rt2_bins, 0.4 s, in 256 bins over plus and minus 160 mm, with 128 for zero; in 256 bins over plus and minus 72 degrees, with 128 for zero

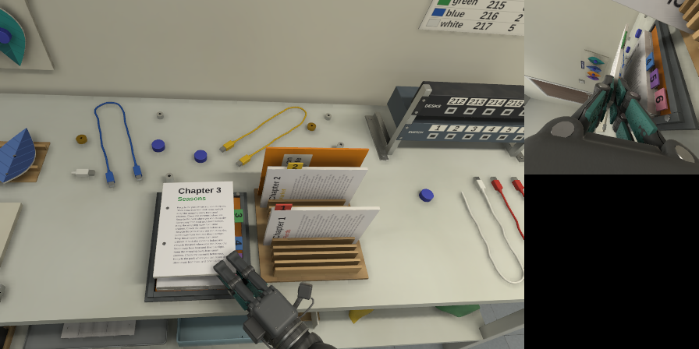R 520 82 882, 19 98 -3, 1 -3 -100, 7. Camera 306 -67 1522, 53 29 -80, 60 -79 11

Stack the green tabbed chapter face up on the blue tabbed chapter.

0 128 129 122 129 128 128 255
